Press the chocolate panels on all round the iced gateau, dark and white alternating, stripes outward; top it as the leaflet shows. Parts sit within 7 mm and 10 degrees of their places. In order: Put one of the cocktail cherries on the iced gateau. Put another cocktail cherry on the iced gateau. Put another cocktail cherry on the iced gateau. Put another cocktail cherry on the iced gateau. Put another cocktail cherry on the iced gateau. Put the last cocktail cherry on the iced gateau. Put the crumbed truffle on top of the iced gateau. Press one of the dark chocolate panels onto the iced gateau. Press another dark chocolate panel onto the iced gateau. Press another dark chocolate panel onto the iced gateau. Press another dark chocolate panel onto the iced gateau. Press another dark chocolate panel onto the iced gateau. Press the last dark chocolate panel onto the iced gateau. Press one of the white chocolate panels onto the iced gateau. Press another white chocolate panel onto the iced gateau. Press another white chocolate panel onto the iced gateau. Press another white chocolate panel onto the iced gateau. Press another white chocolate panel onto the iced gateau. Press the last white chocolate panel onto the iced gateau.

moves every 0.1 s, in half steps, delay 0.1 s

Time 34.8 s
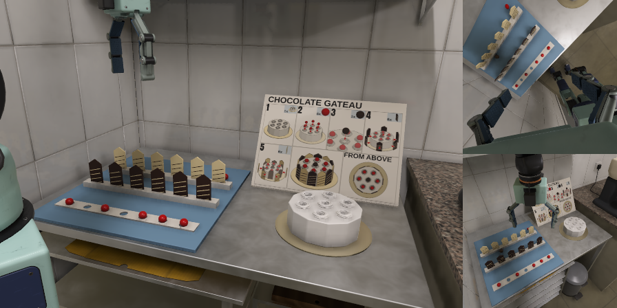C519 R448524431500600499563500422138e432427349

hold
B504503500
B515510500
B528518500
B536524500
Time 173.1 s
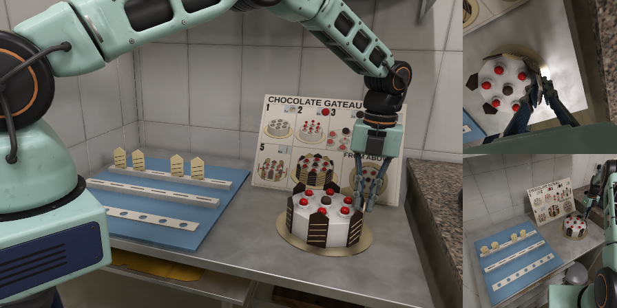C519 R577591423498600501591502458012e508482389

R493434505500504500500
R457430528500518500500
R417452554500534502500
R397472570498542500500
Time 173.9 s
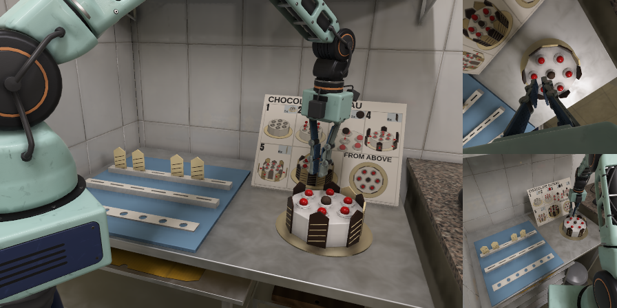C519 R551577441499600501569502427012e488462398

R390498573500546500500e425482545
R390498573500546500500
R388498574500544502500
R388500574500544502500
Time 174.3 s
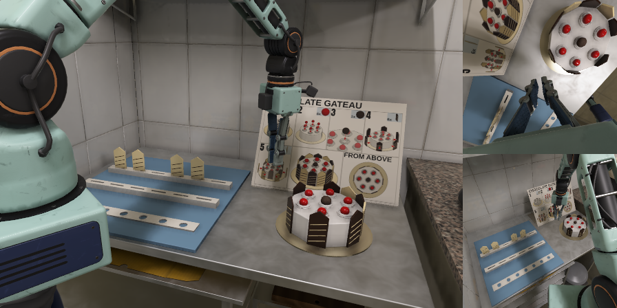C519 R527576456499600501540501408012e472458407

R391500571498546500500
R391498571500546500500
R386500574500546500500
R391502571500544500500
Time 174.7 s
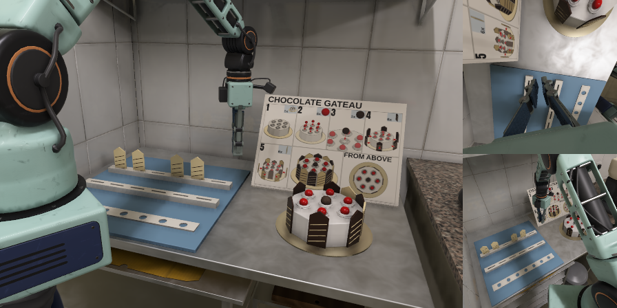C519 R502576473500600500507500400012e456458414

R395506570500542500500
R414512557500536500500
R438516540502526500500
R467510522502514500500
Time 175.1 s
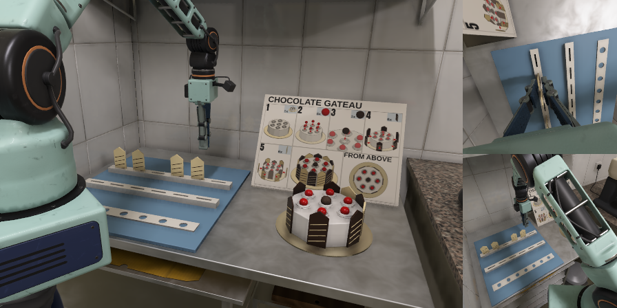C519 R480577487500600499476499403012e443463421

hold
hold
hold
R502522500
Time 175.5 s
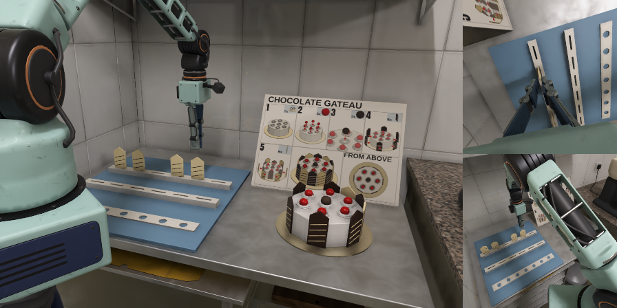C519 R476578490501600500470500405012e440464422

R502542500
R500546500
R500536500
R500528498
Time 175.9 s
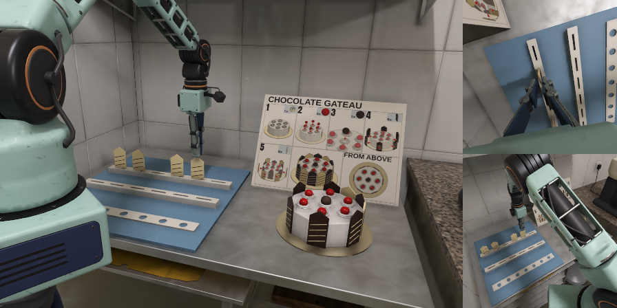C519 R476585490500600500470500405012e441468424

R500520500
R500510500
hold
hold
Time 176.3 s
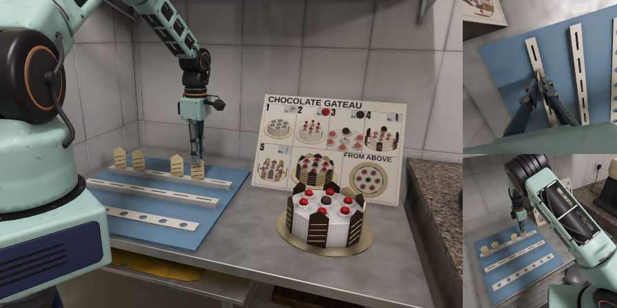C519 R476590490500600500470500405012e441470426

R500500500500500500488
hold
hold
hold
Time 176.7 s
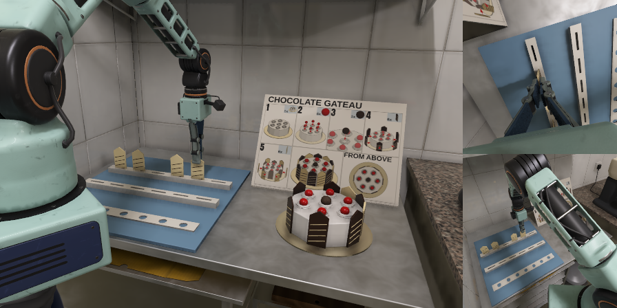C519 R476590490500600500470500405003e441470426

hold
hold
R500494500
R500468500
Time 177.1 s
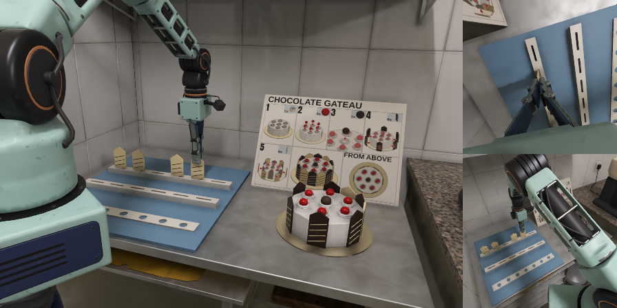C519 R476590490500600500470500405003e441470426

R503438497
R516412483500498500500
R534402466500496502500
R554418446500494502500e515446456
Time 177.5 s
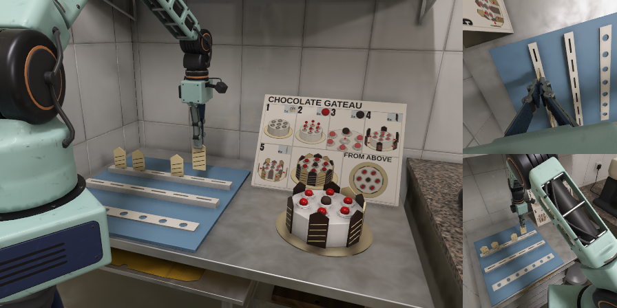C519 R479575487500600501471501404003e441463421

R575442428498490500500
R585468416498488500500
R588484414498488500500
R587496416500488500500
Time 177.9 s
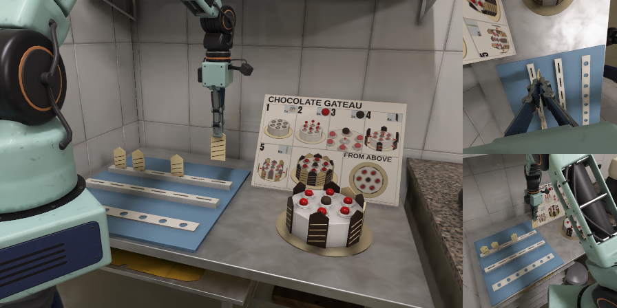C519 R495564471500600501478501402003e446452411

R590500413500488500500
R588500414498488500500
R590500413498488498500
R588502412498488500500
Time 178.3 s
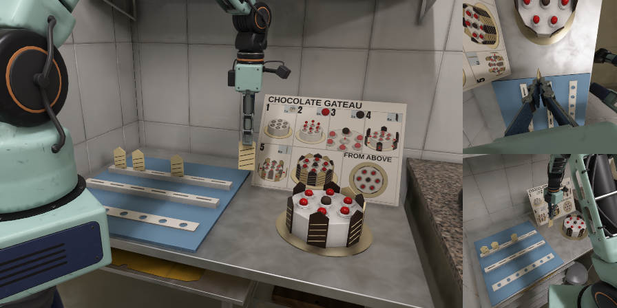C519 R514564453500600501488501401003e457447404

R588502412500488500500
R588500414500490500500
R588500412500488498500
R588500412500488498500
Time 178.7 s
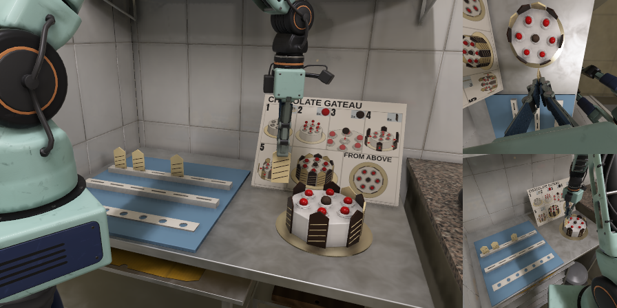C519 R533564433499600501496501400003e468446397

R588502414498488498500
R588504414498488500500
R583508417500490500500e552520478
R567512433500492498500
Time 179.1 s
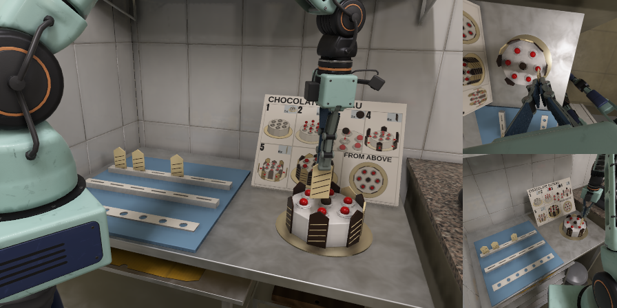C519 R552565415499600501506501400003e479449390

R547516453498494498500
R523512478498496498500
R508504493
hold
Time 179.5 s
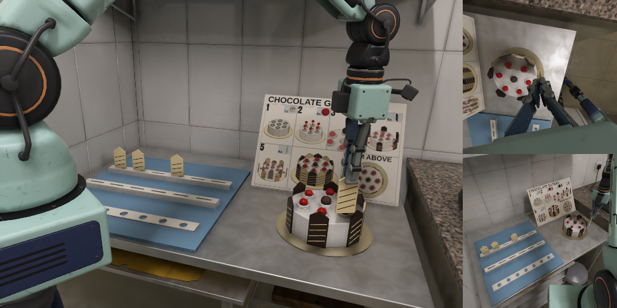C519 R561567406500600501510501400003e487453387

hold
R499530504502500500500
R499562506
R501580506502500500500
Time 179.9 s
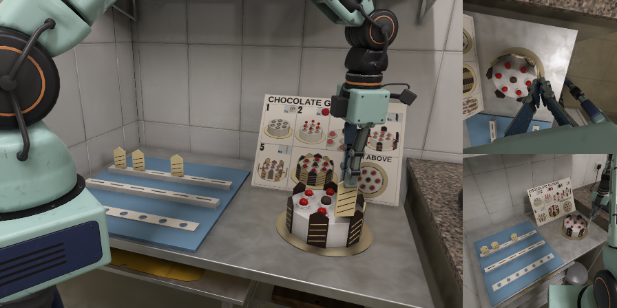C519 R560572406500600502510502400003e488453387

R499582506502500500500
R499572506502500500500
R499556506
R499532506
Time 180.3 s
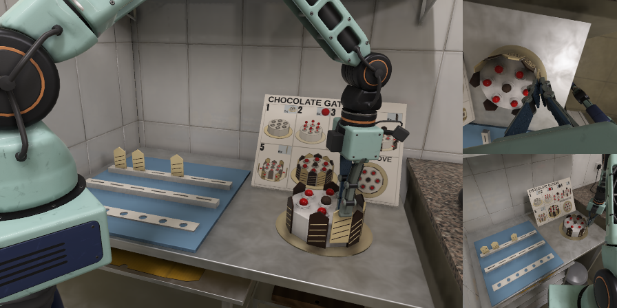C519 R560588408499600503510503401003e494461390

R499514506
R500504508
R500500508
R500500508
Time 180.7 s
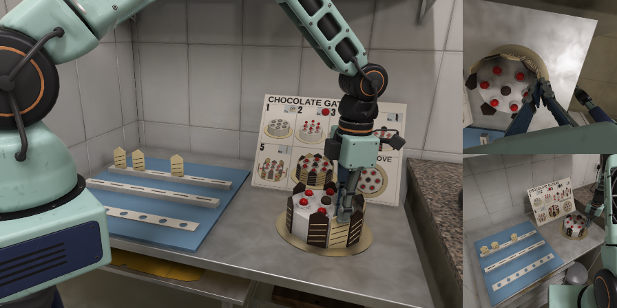C519 R560591409499600503510503401003e495464391

hold
R499500504500500500500
R499500504
hold
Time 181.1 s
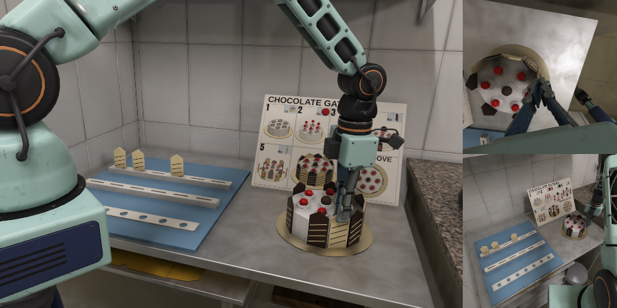C519 R560591410499600502509502400003e495465392

R499500504
hold
hold
R499500504502500500510
R499500504502500500506
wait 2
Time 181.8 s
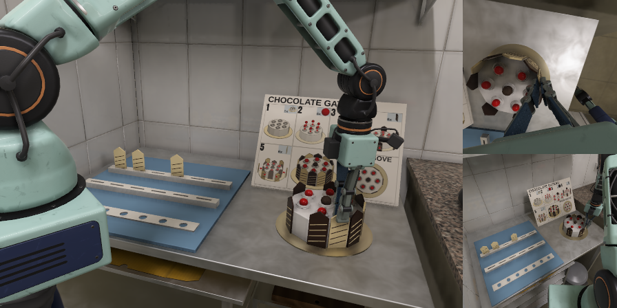C519 R560591411499600502510502400012e495465392

hold
hold
hold
R498468500
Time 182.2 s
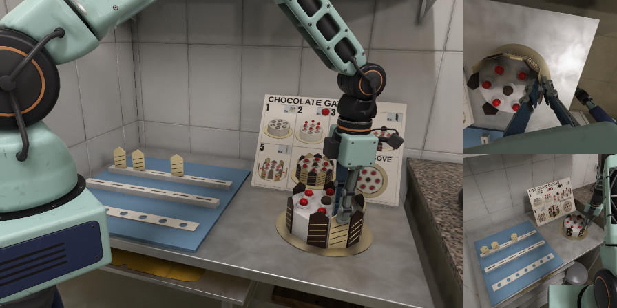C519 R560591410499600503509503400012e495465392

R491440504
R458442532500504500500
R423464563498510500500
R405480580498512500500
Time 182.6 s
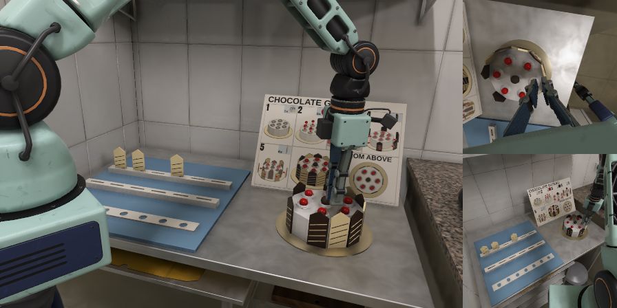C519 R554581415499600503507503400012e490458392

R403488582500510502500
R403494582500510502500
R403496584500512502500
R403496584500512500500
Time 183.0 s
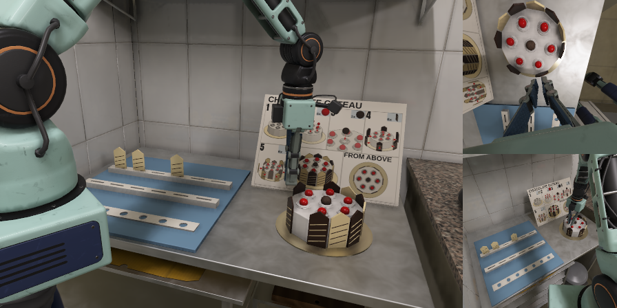C519 R533579433500600502499502400012e475452399

R403496582500510500500e433496535
R403496584500510502500
R403496582500512502500
R403496582500512500500
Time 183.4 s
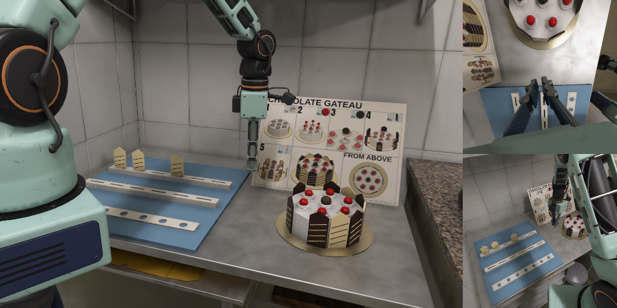C519 R512578451500600501490501400012e461451407

R401496581500510500500
R403496582500510502500
R405496582500510502500
R403496580500510500500
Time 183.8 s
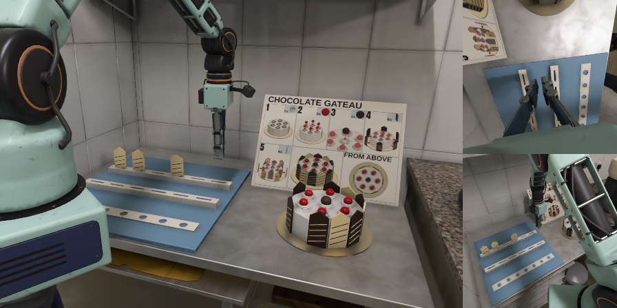C519 R491577469500600500482500402012e448453413

R401496581502512500500
R405500580502512500500
R408504579500510502500
R425510564500508502500
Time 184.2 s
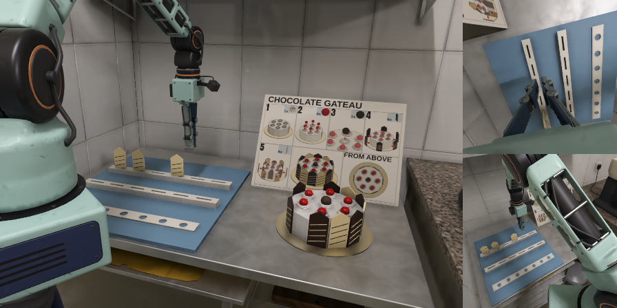C519 R470576486500600500473500404012e436459419

R448514544502506500500
R473510523
R491502506
hold
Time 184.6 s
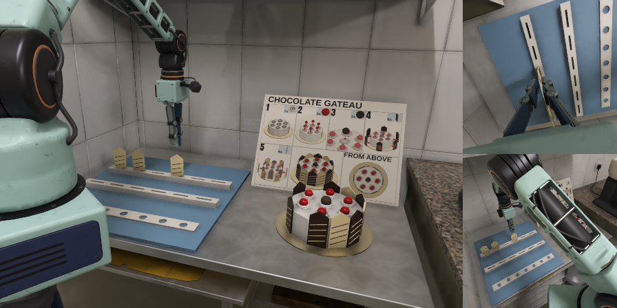C519 R460579495500600500470500405012e431465423

hold
R502522500
R504542501
R504546501e496528518
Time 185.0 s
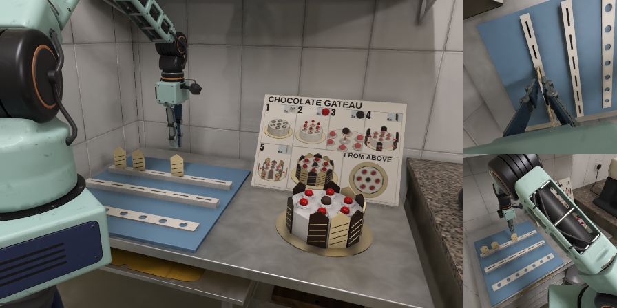C519 R460581495500600500470500405012e431466424

R502536500e495524513
R500528502e500518510
R502522500e503510507
hold
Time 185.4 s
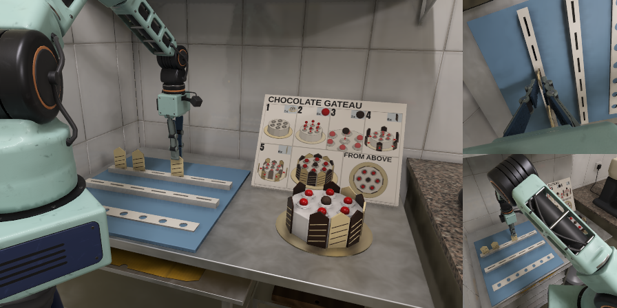C519 R460589495500600500470500405012e431471427

hold
R498500500
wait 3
R500500500500500500488
hold
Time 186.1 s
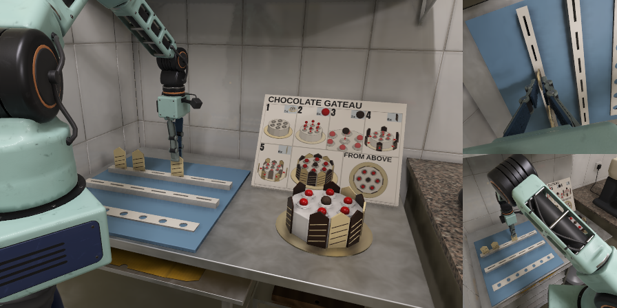C519 R460590495500600500470500405012e431471427

hold
hold
hold
hold
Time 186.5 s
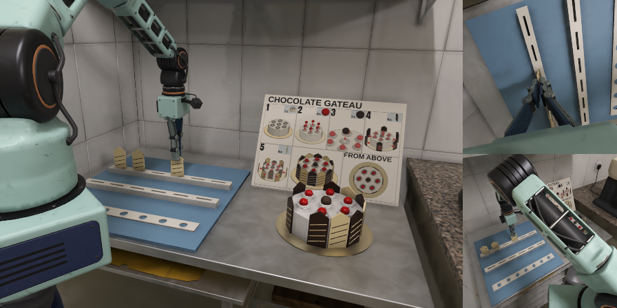C519 R460590495500600500470500405003e431471427

R502482500
R502452498
R513426486500504500500
R534414464498510500500
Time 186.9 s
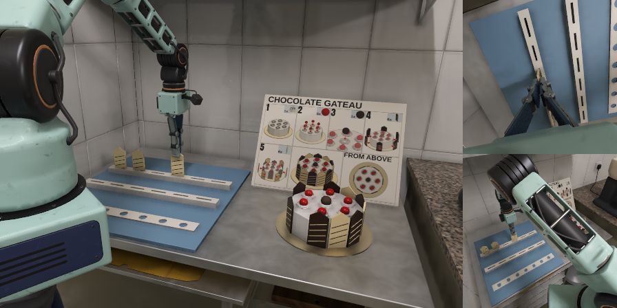C519 R460585495500600501470501405003e431469425

R557422443498514500500
R575444424500518500500
R583470415500520500500
R586484414498520500500
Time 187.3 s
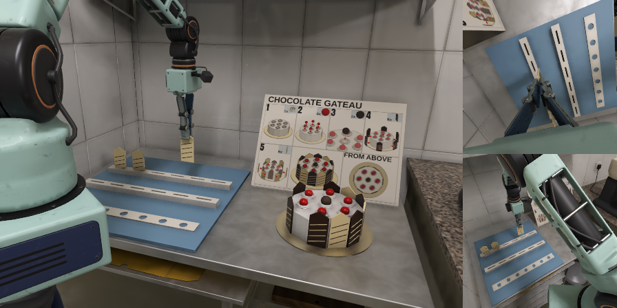C519 R472569483500600501461501408003e434455416

R588492414498520500500
R590494411498520500500
R591494409498522500500
R589496410500522500500
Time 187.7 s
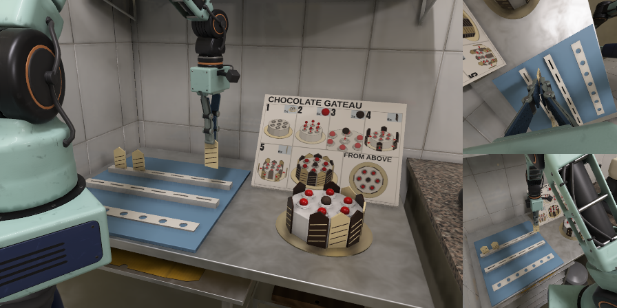C519 R490567464500600501447501415003e441448408

R586496414500520500500e533488478
R588494412500520498500
R588494412498520498500
R587496410498522500500
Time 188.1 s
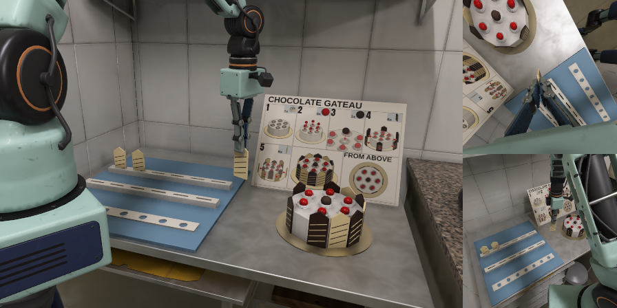C519 R512565442501600501433502426003e452445402

R588498412500522500500
R586500414500520500500
R578504422498518498500
R560512441498514498500
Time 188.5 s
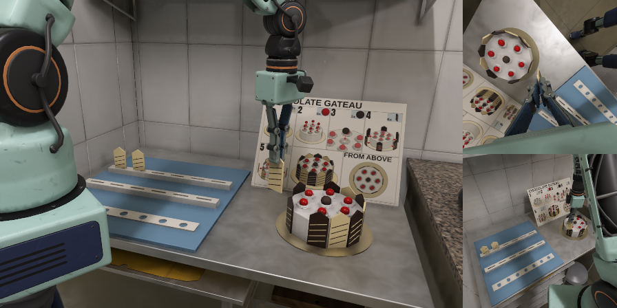C519 R529565425500600501423501436003e460445399

R537512463500508498500
R514506484500504500500
hold
hold
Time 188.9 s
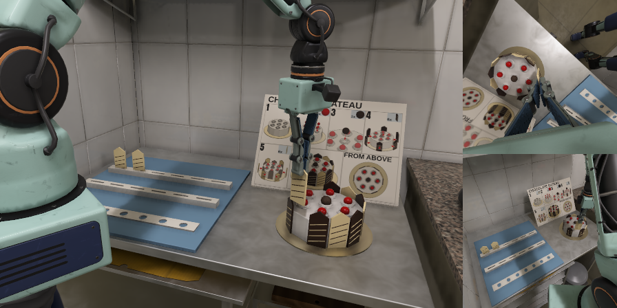C519 R537567416501600501419501442003e467447398

hold
R503530503
R505562505502500498500
R505580505
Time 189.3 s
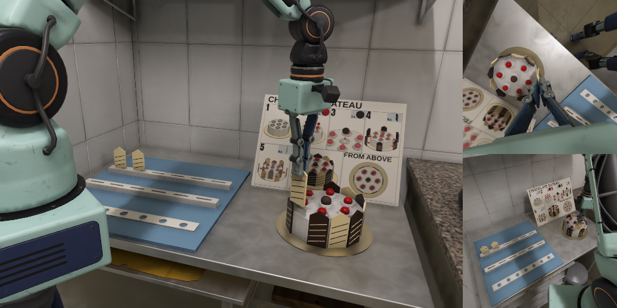C519 R537569416501600501418501442003e468448399

R503580503
R502572502
R503556505
R505530505e512520513
